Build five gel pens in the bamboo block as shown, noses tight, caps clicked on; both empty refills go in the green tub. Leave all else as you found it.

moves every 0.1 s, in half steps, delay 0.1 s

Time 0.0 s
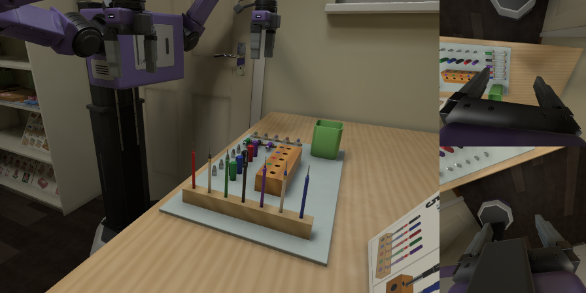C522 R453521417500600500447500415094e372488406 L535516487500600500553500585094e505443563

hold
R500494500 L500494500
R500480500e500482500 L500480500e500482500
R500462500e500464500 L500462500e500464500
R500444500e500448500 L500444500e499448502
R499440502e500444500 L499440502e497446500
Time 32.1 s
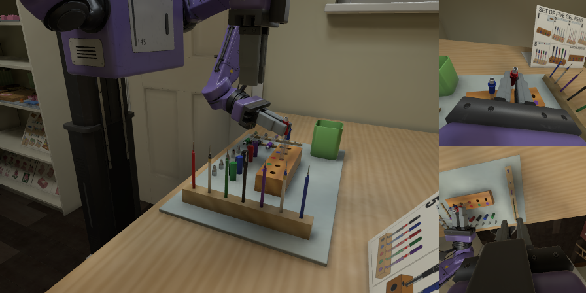C522 R514517367500600500458500409020e432456348 L541550408573526437435500424014e521464482

L502512501e506516502
L500514500e508516503
L499514502
L499514502
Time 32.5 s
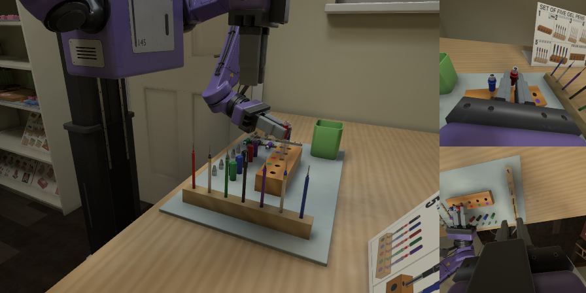C522 R514517367500600500458500409020e432456348 L542553408573526437435500424014e522467482

L499514502
L500514500
L500514500
L500512500
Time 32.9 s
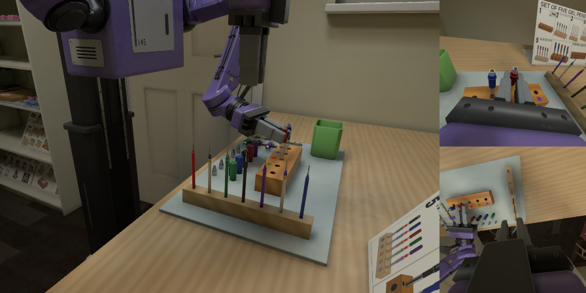C522 R514517367500600500458500409020e432456348 L542555408573526437435500424014e522469482

hold
hold
L500502500500500500510
L500502500500500500509
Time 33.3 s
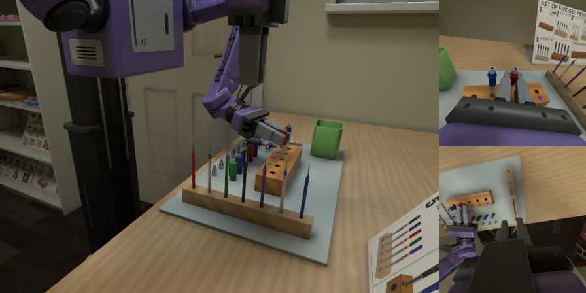C522 R514517367500600500458500409020e432456348 L542556408573526437435500424015e522471481

L499500502
L487492511
L475482524502500501500e503484510
L460468545509508501500e518464537
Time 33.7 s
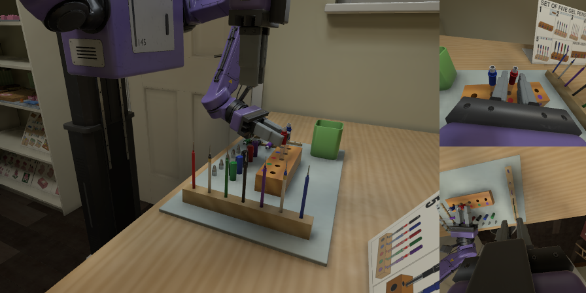C522 R514517366500600500458500409020e432456348 L540556409573526437435500424023e522470481

L455460564518518506500e525440565
L468460576533530509500
L487466574543542511500
L501474572552550513500
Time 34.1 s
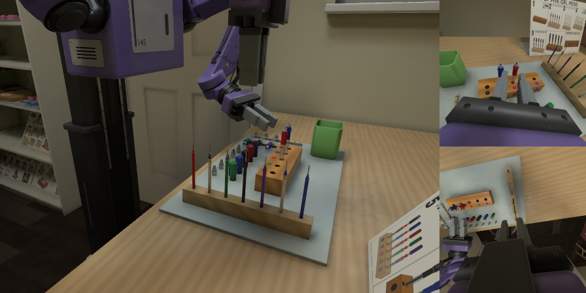C522 R514517366500600500458500409020e432456348 L534550420565537433426507433023e526461491

L503480571556552515500
L503486568558550515500e464398599
L504494564560548516500e438400549
L505506555564546514500
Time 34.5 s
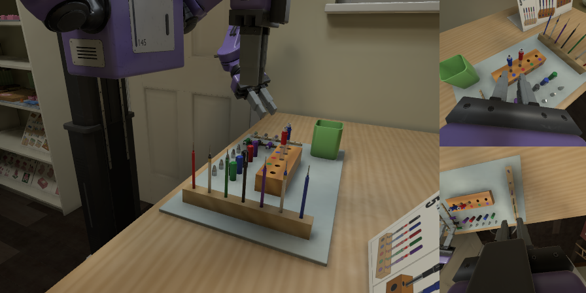C522 R514517367500600500458500409020e432456348 L534546432540564434409519463023e525444513

L510518549567544513500
L513526541567540509500
L516530536567536506500
L511522525552526503500
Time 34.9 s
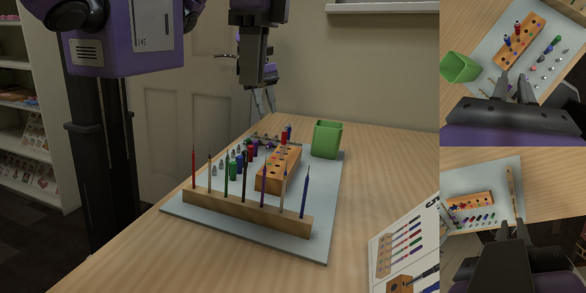C522 R514517367500600500458500409020e432456348 L536550441520588456402520496023e511430507

L507512515e461500445
Le497502493
L502500504502500501500
L502500501e515502513
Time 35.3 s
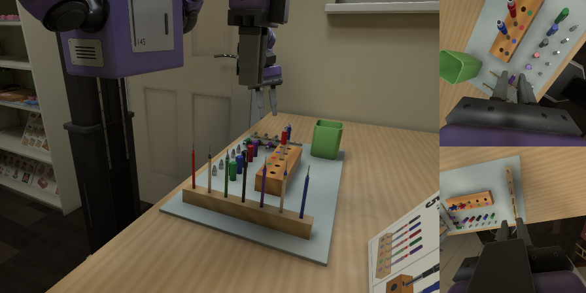C522 R514517366500600500458500409020e432456348 L537552443516594471402519508023e501428494

L500500500502502501503e515502513
L503510507519510501500e509510491
L508522520542522503500e498522462
L515530530561532504500e492534438
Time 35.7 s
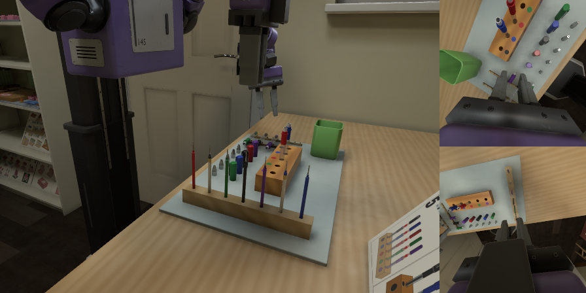C522 R514517367500600500458500409020e432456348 L537553444514596476402518512026e503429496

L516534533568536504500e502546438
L515542530564534504500e518558444
L514552529555530502500e534570453
L510558520538520502500e536566467
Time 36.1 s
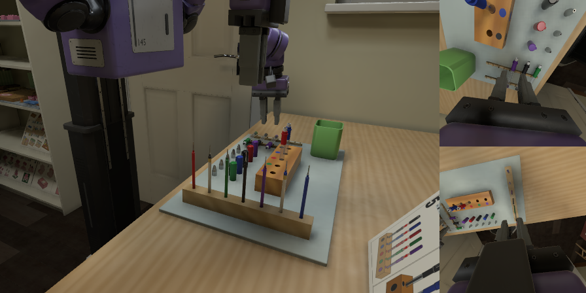C522 R514517366500600500458500409020e432456348 L540559449510599512407505537026e504437486

L506556512e529554476
L502540504e516532487
Le505514493
hold
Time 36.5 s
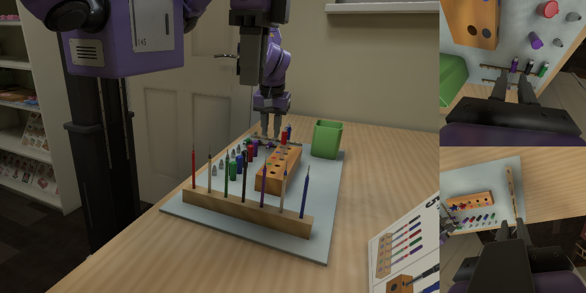C522 R514517367500600500458500409020e432456347 L541568452510597523410499543026e510447481

hold
hold
L499512502
L499524502501500498500
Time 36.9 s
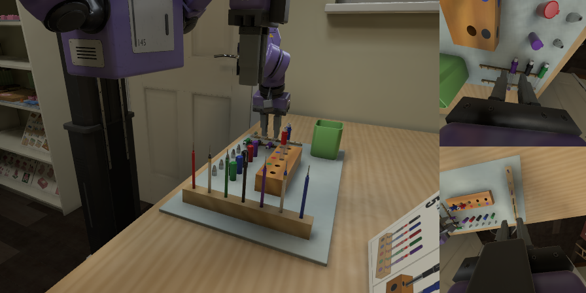C522 R514517367500600500458500409020e432456348 L541568451511597523410500543026e509447481

L496538502
L497544500
L499542502
L500534500e512524494
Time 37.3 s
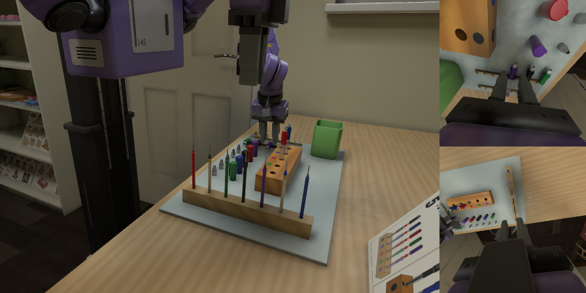C522 R514517366500600500458500409020e432456348 L540575452511596524410500543026e510451478

L500520500e510514500
Le506506502
hold
L500498500500500500474
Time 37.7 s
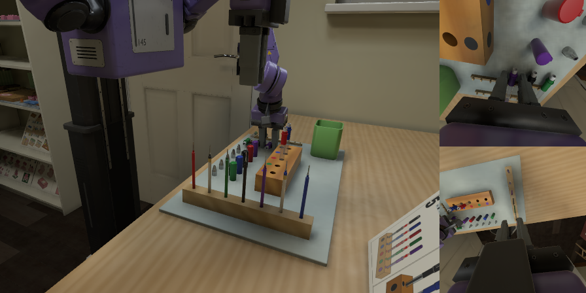C522 R514517367500600500458500409020e432456348 L541579452511597524410500543026e511454477

hold
hold
hold
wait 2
L498478499
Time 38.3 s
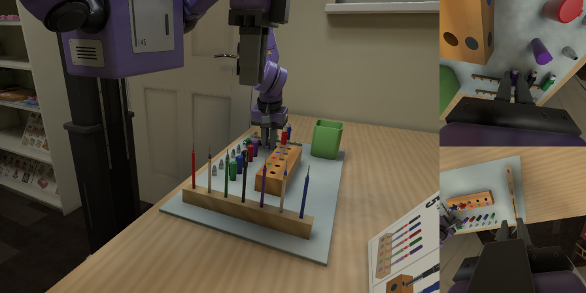C522 R514517367500600500458500409020e432456348 L541578452511597524410500543014e511454477

L498456499496498499500
L495434489477488498500
L494428481456478496500
L492428470439468496500
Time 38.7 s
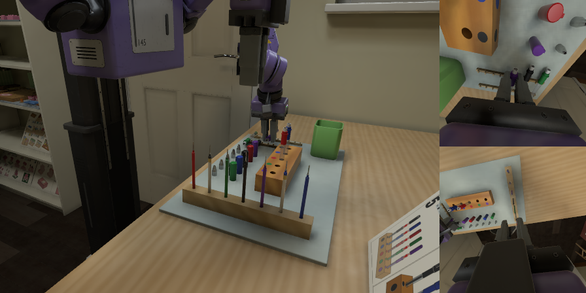C522 R514517366500600500458500409020e432456348 L540571451512598517408504540014e510449480

L492432467434464497500
L492434467431462497500
L493434465430464495500
L493434465429464493500
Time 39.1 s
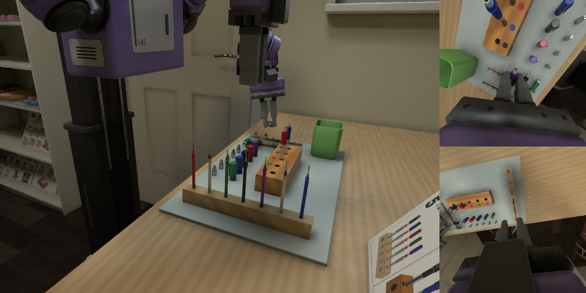C522 R514517367500600500458500409020e432456348 L539558445515597480403518514014e508435492

L492434463429462493500e494468553
L491438454431460493500
L487446439433458491500
L480460417434458490500e493516455
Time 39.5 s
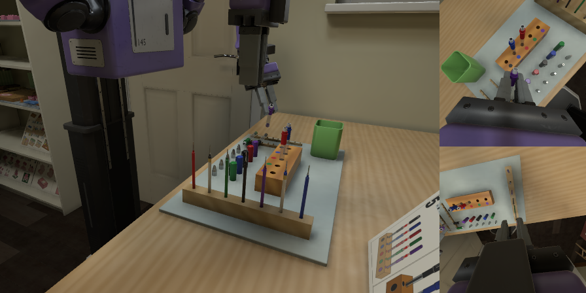C522 R514517367500600500458500409020e432456348 L537547438528580447404521482014e506428501

L472474399435456488500e508540434
L466488382440454487500e522568417
L461498376444452485500e531594409
L460502373446452486500e525614403
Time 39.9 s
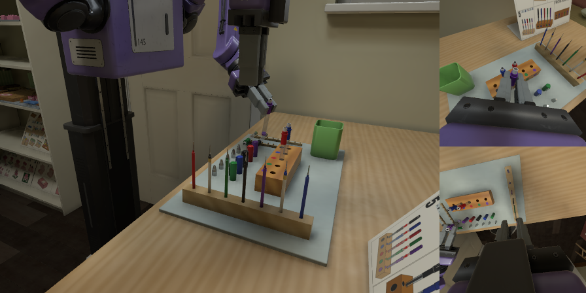C522 R514517366500600500458500409020e432456348 L532542420549553431414515450014e506433492

L461506376449454488500e518628405
L482512384460464491500e524632429
L507520397470474494500e531630453
L529524422483486496500e539606486
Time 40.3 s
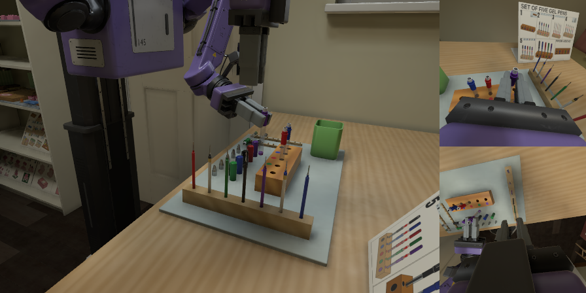C522 R514517366500600500458500409020e432456348 L528543399570530435432503427014e510454476

L537522448e538578505
L526514474e526546509
L511506488
hold
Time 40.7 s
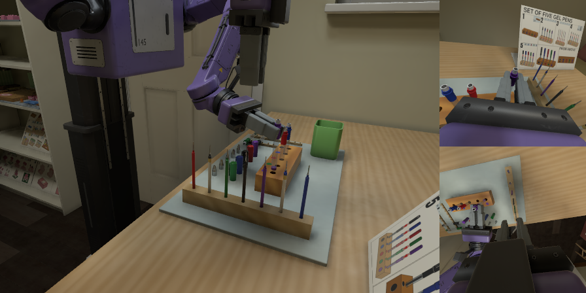C522 R514517367500600500458500409020e432456347 L533546390573526437435500424014e516469475

hold
hold
hold
L500502500499500502500
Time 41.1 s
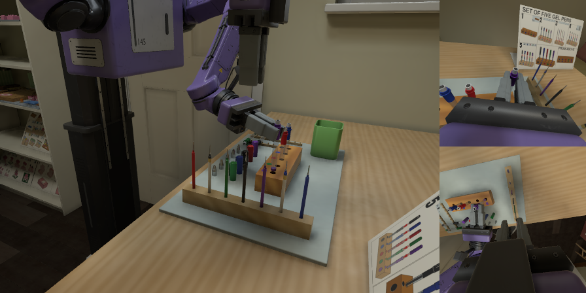C522 R514517366500600500458500409020e432456347 L533546390573526437435500424014e517470475

L498506499498500503500e510514507
L498508499e513518509
L498512499e511524505
L498512499
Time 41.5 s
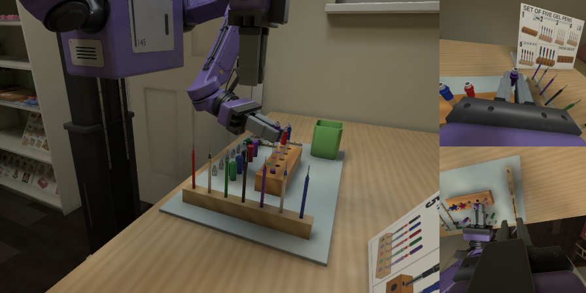C522 R514517367500600500458500409020e432456348 L533548390573526437435498424014e518472476

L499514502
L497516500
L500514500e504520501
L500514500e504520501
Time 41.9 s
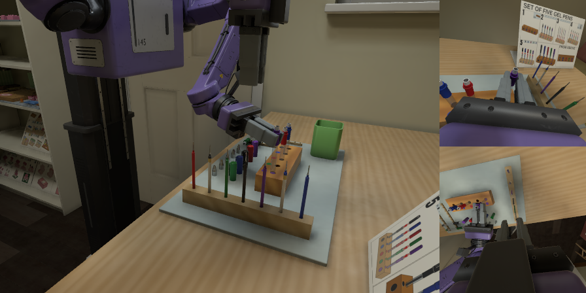C522 R514517367500600500458500409020e432456348 L533550390573526437435499424014e518474476

L500514500e507516505
L500514500e505514503
L499514502e505516503
L500514500e503514502
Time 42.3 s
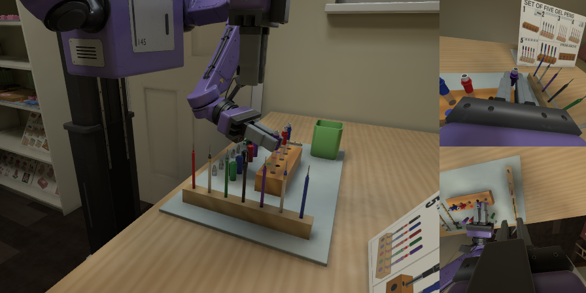C522 R514517367500600500458500409020e432456348 L533553390573526437435498424014e519477476

L500514500e503516502
L500514500e503516502
L500512500e503516502
L500512500e502512501
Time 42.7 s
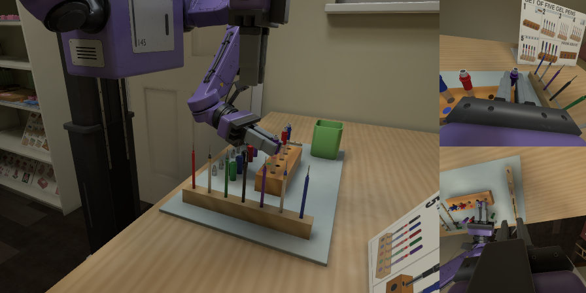C522 R514517367500600500458500409020e432456348 L533555390573526437435499424014e520480477

Le502510501
hold
hold
hold
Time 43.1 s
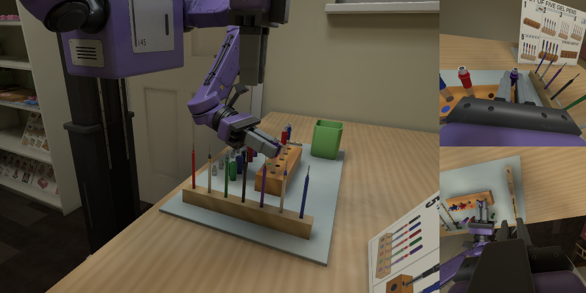C522 R514517367500600500458500409020e432456348 L533556390573526437435499424014e520482477

L499500502500500500510
L499500502500500500509
hold
hold
L495496504
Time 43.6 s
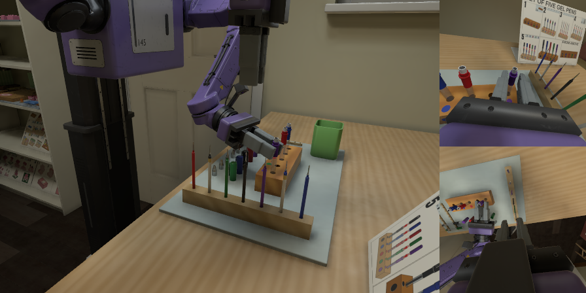C522 R514517367500600500458500409020e432456348 L533556390573526437435499424023e520482477

L481488516e511496513
L467476536502504501500e520484524
L459466564510512503500e532456545
L472460588524524505500
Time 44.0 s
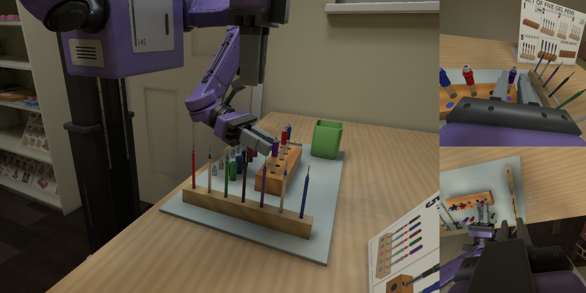C522 R514517366500600500458500409020e432456348 L530555392572527436434499425023e522481479

L493464606537538509500
L514470611548548512500
L524478615554552514500
L522484614557554513500e506394657
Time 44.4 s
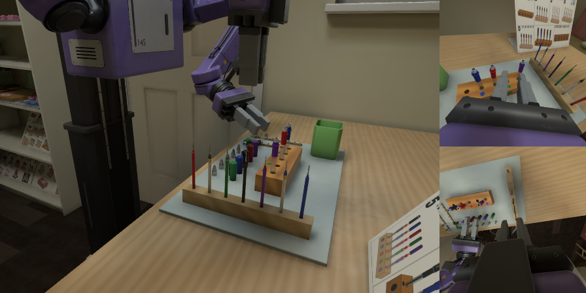C522 R514517366500600500458500409020e432456347 L527548409558543430421509440023e531467497

L515490606558552515500e474382616
L510500596561550514500e439370555
L507510583565546512500
L507514569557536509500
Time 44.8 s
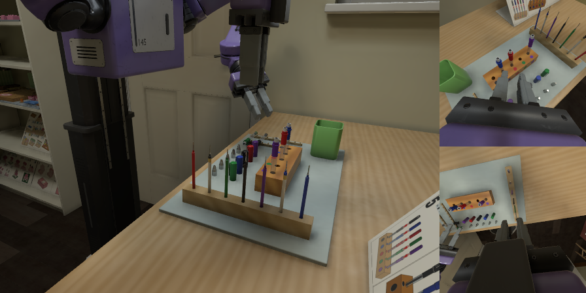C522 R514517367500600500458500409020e432456347 L530547428532570436405518473023e529448519

L508508540538522505500e423426443
Le478480487
Le521514522
L502500504e539530542
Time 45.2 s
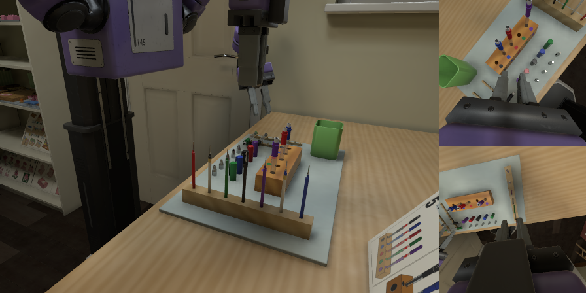C522 R514517366500600500458500409020e432456348 L531548436519586452402518494023e516433512

Le548544554
L499500502e551554559
L501510513516508499500e526530526
L502520528534518500500e499502484
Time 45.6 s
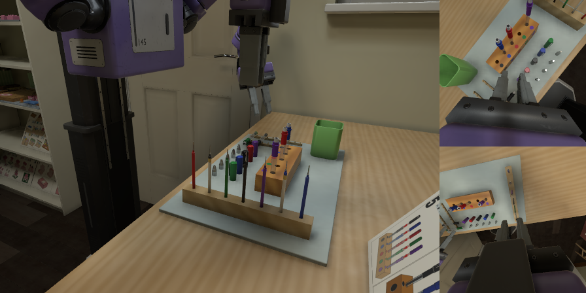C522 R514517367500600500458500409020e432456347 L531548437519586452402518494023e524440520

L504530542553528501503e489490457
L501532550563532501500e495502452
L499534553569536503500e503516448
L499534556571538504500e499520436
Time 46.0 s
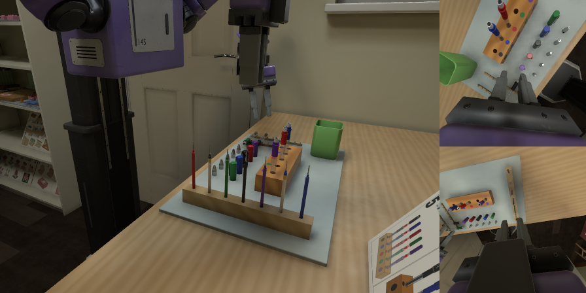C522 R514517367500600500458500409020e432456348 L532553443514596474402518512026e524440516

L502538556568536504500e496524423
L504548550562532502500e493532414
L503556537548524502500e495540420
L502558521529514501500
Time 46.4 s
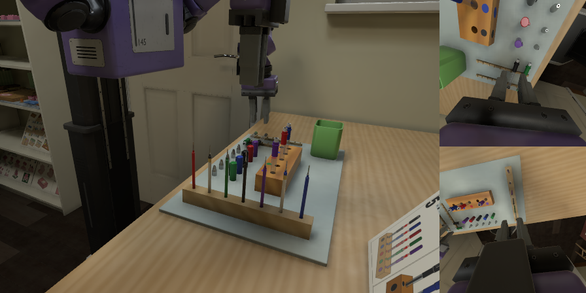C522 R514517367500600500458500409020e432456348 L532559453510599512407505537026e523445504

L500546510
L500528503
L500510503
hold
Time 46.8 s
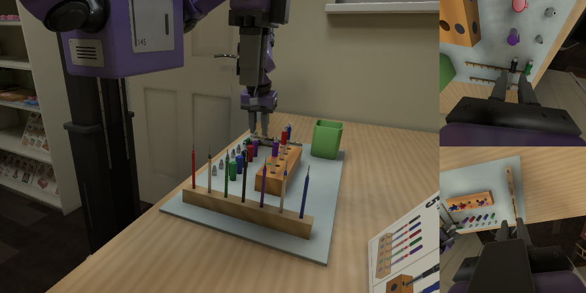C522 R514517366500600500458500409020e432456348 L533568455511597524410499543026e524451496

hold
hold
L500512500
L500524503
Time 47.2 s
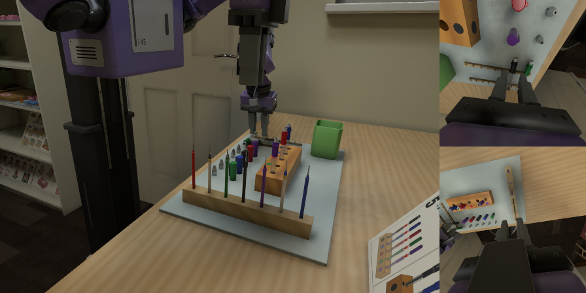C522 R514517367500600500458500409020e432456348 L533568455511597524410500543026e524451496

L500540503
L500544500
L500542500
L500532500
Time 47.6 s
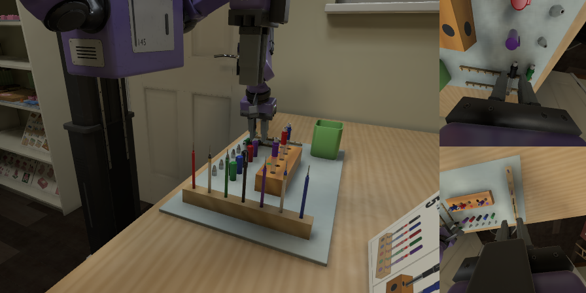C522 R514517367500600500458500409020e432456348 L533574456511597524410500543026e525455494

L500518500
L500508500498502499500
hold
L499500502500502500474
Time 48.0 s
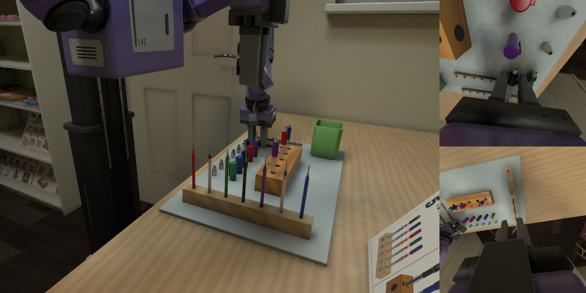C522 R514517367500600500458500409020e432456348 L533578456511597523410500543026e526458493

L500500500500500500500
hold
L500500500
hold
hold
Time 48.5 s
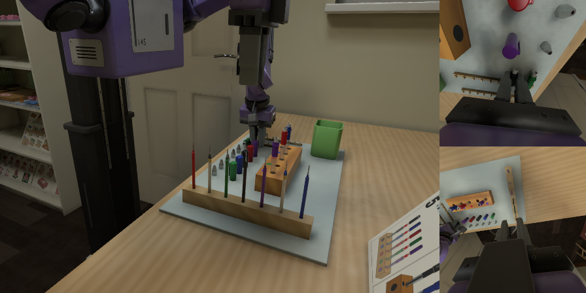C522 R514517367500600500458500409020e432456348 L533578456511597523410500544014e526458493

L500478500
L500452500
L500414500
L499390502e477426540
L501374498502496494500
